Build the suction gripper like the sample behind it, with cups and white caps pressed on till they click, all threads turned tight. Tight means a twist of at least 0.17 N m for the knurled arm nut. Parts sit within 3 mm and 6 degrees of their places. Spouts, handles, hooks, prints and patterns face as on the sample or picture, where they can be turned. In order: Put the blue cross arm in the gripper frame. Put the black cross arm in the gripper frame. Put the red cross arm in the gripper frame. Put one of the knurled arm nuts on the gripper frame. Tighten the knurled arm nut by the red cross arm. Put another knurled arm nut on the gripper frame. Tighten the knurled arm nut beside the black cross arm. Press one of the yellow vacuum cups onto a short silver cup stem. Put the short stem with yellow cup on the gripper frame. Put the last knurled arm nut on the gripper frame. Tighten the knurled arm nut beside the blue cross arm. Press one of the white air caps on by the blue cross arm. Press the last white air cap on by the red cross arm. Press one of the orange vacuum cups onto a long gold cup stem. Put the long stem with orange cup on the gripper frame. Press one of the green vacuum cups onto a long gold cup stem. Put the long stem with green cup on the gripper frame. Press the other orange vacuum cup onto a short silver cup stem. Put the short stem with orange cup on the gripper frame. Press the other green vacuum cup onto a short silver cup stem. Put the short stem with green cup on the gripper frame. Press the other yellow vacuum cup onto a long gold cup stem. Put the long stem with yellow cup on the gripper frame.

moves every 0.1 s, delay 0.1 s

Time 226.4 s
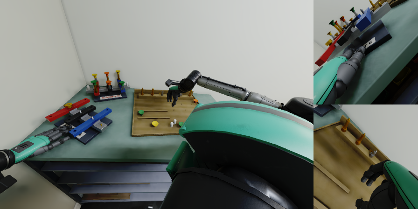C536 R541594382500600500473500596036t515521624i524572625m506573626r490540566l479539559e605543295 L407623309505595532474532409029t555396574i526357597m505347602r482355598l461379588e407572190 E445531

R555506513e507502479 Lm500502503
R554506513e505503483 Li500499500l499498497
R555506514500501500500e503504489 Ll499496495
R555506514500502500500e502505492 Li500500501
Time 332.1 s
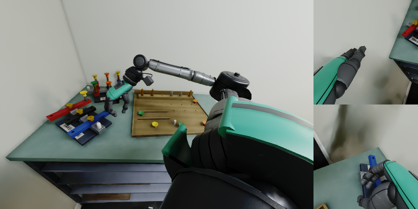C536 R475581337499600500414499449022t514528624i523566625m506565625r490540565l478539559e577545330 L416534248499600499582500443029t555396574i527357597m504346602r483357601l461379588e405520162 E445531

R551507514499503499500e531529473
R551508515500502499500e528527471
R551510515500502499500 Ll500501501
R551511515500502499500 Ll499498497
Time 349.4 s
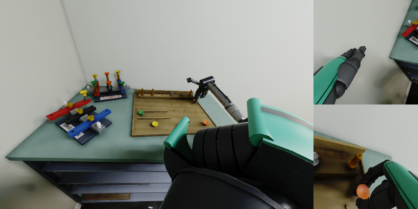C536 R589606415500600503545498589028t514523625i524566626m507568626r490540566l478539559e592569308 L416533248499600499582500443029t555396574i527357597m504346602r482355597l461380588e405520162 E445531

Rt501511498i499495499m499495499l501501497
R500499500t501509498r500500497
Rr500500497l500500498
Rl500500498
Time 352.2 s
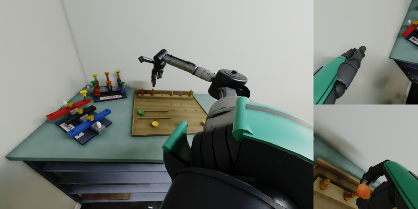C536 R505582418500600500494500600027t515524625i524566626m506567625r490541558l478541552e569540335 L417533247499600499582500443029t555396574i527357597m504346602r482355597l461379588e405520162 E445531

Ll499498497
hold
R500502500 Ll499496495
R499504499
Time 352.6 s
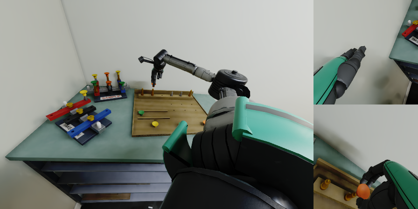C536 R505582419500600500494500600027t515524625i524566626m506567625r490541558l478541552e569540335 L417533248499600499582500443029t555396574i527357597m504346602r482355597l460380589e405520162 E445531

R499506498
R499505499
R499505500
R500505500
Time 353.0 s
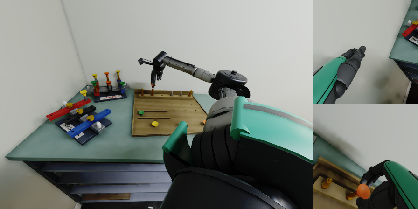C536 R504585418500600500494500600027t515524625i524566626m506567625r490541558l478541552e569540335 L417533248499600499582500443029t555396574i527357597m504346602r482355597l460380588e405520162 E445531

R500506499
R500506499
R500505500
hold
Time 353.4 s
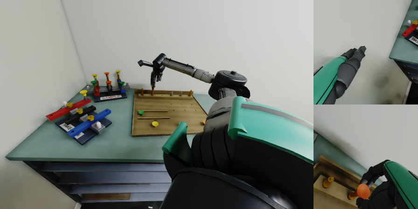C536 R504587418500600500494500600027t515524625i524566626m506567625r490541558l478541552e569540335 L417533248499600499582500443029t555396574i527357597m504346602r482355597l460379588e405520162 E445531

hold
Rt500508498i499496499m501497499r500501500
Rt500503500i500499500m500499500
Rt500499500i500501500m500501500r500499500
Rt500499500r500499500
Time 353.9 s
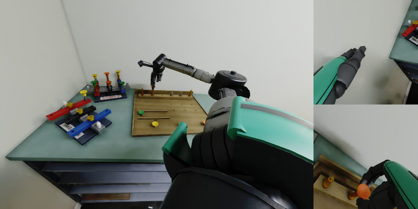C536 R504587418500600500494500600029t514523625i524567626m506568626r490541558l478541552e569540335 L417533248499600499582500443029t555396574i527357597m504346602r482355597l460379588e405520162 E445531

Rt500498500i500502500m500502500
Rt500498500i500503500m500503500
Rt500495500i500506500m500505500r500500501l500500501
Ri500508500m500506500r500500502l500500503
Ri500506500m500504500r500501504l501498505 Ll500501501
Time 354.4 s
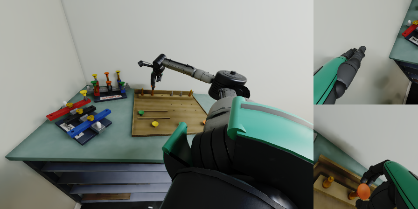C536 R504588418500600500494500600039t514519625i524573626m506573625r490541558l478541553e569540335 L417533248499600499582500443029t555396574i527357597m504346602r482355597l460379588e405520162 E445531

Rr500500504l500499503 Ll500498497
Rr500500504l500499502
Rt501500500r500500502l500500502
Rr500500502
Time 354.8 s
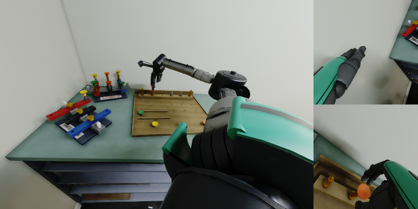C536 R504587418500600500494500600043t515518625i524576626m506575626r490541563l478540557e569540335 L417533248499600499582500443029t555396574i527357597m504346602r482355597l461380588e405520162 E445531

Rr500500502
Rl501500501
hold
Ri500499500r500499501
Rl500499501
R500495500
R500490499
R501488494501500500500
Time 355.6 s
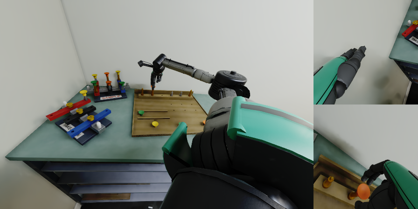C536 R504586418500600500494500600042t515518625i524575626m506575626r490540566l478539559e569540335 L417533248499600499582500443029t555396574i527357597m504346602r482355597l461379588e405520162 E445531

R501491488
R502496483502500500500
R502500481
R502502486501500500500
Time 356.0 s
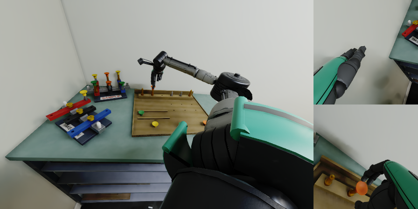C536 R505584413500600502494498600042t515518625i524575626m506575626r490540566l478539559e573543332 L417533248499600499582500443029t555396574i527357597m504346602r482355597l461379588e405520162 E445531

R501504494
R500510500
R501515501
R502519500
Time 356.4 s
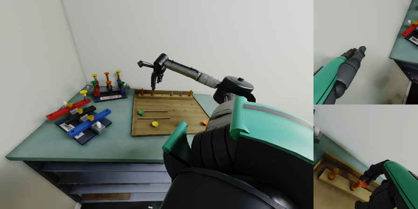C536 R505585411499600504494496600041t515518625i524574626m506574625r490540566l478539559e574544332 L416533248499600500582501443029t555396574i527357597m504346602r482355597l461379588e405520162 E445531

R503523500i500502500m501502501 Ll500501501
R503523501i500502500 Ll499498497
Ri500503500
Rm501502502
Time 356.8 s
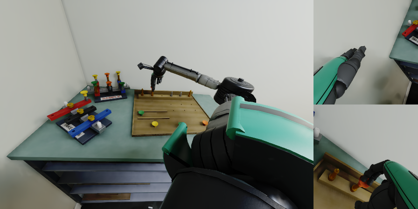C535 R505586412498600507494493600041t515518625i524574625m506574624r490540566l478539559e575545333 L416533248499600500582501443029t555396574i527357597m504346602r482355597l461380589e405520163 E445531

Ri500503501
Rm501503503
R502511501m501504504 Ll500498497
R500501501i500504502
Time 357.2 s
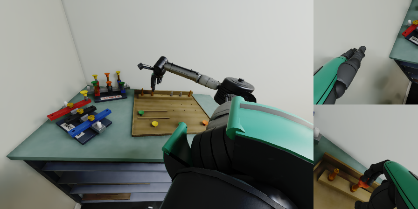C536 R505586412499600507494493600042t515518625i524575625m506575624r490540566l478539559e575545332 L416533248499600500582501443029t555396574i527357597m504346602r482355597l460379588e405520163 E445531

R499497503
R499494506i500501501
R499496514i500498500m501504502
R498498522m501501500
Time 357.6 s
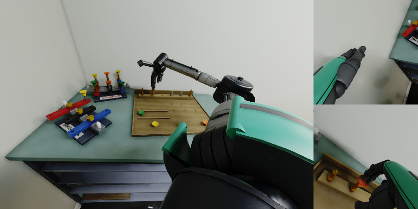C536 R505584413500600503494497600045t515518625i524577626m507578627r490540566l478539559e573543332 L417533247499600499582500443029t555396574i527357597m504346602r482355597l461380588e405520162 E445531

R499504517i500498499m500498498
R500508506
R500509500
R500507499
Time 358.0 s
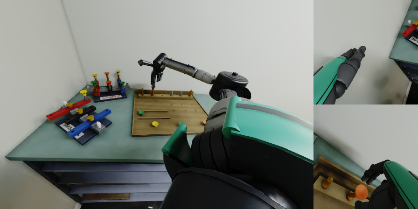C536 R505586418500600503494497600043t515518625i524575625m507576626r490540566l478539559e570541334 L417533247499600499582500443029t555396574i527357597m504346602r482355597l461380588e405520162 E445531

hold
hold
hold
Rt500506499i500495500m499495500
Rt500512499i500490500m499489500
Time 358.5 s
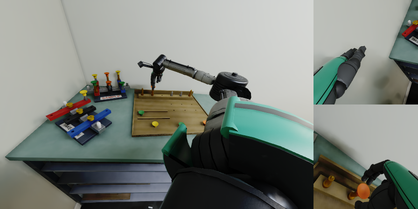C536 R505587418500600503494497600042t515518625i524575625m507575625r490540566l478539559e570541334 L417533247499600499582500443029t555396574i527357597m504346602r482355597l461380588e405520162 E445531

Rt500513500i500488500m500488500
Rt500511500i500488500m500488500
Rt500501499i500501500m500499499
Rt501507497i499501499m500498497r500500498l501500498
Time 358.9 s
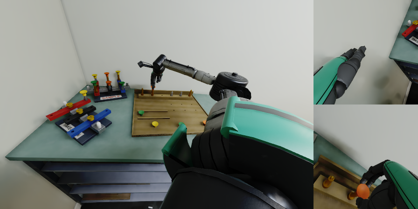C536 R505587418500600503494497600027t515524626i524565626m506567627r490540566l478539559e570541334 L417533248499600499582500443029t555396574i527357597m504346602r482355597l461379588e405520162 E445531

Rt501510497i499501499m500498497r500500497
Rt501511498i499496499m500494498l501501497
Ri499494499r500500497
Rm500493498r500500497l501500497
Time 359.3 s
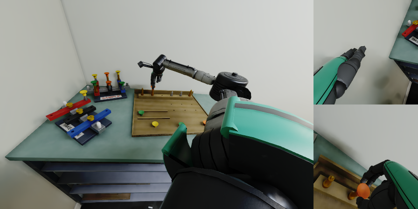C536 R505587418500600503494497600028t515526624i524568625m506569626r490540563l479539557e570541334 L417533247499600499582500443029t555396574i527357597m504346602r482355597l461379588e405520162 E445531

Rl500500498
Ri500496499r500500497l500500498
R500495500l500500498
R500484500
